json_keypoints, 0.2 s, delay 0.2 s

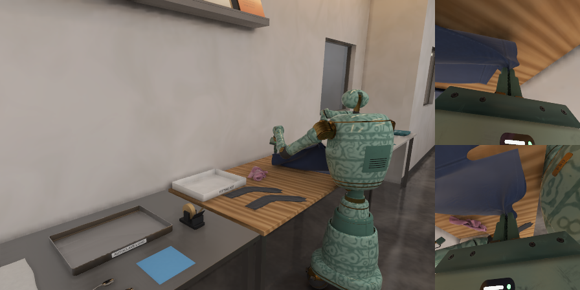R 300 103 278, -19 30 -93, -84 -54 0, 4. L 607 309 137, 37 -9 -93, 60 78 16, 3. Base. Camera -1484 1289 706, 95 -22 -22, -22 -97 -1
{"right": {"points": [323.2, 66.9, 390.3, 309.9, 109.7, 278.3, 290.0, 97.0, 278.3]}, "left": {"points": [563.5, 320.4, 248.2, 614.3, 318.2, 138.9, 600.6, 300.4, 135.3]}, "base": [0.0, 0.0, 0.000]}

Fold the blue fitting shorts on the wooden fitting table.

{"right": {"points": [324.0, 66.2, 394.3, 309.8, 109.5, 282.7, 290.9, 97.6, 282.7]}, "left": {"points": [563.3, 319.1, 248.4, 613.9, 317.6, 139.0, 600.2, 300.1, 135.2]}, "base": [0.0, -0.1, 0.000]}
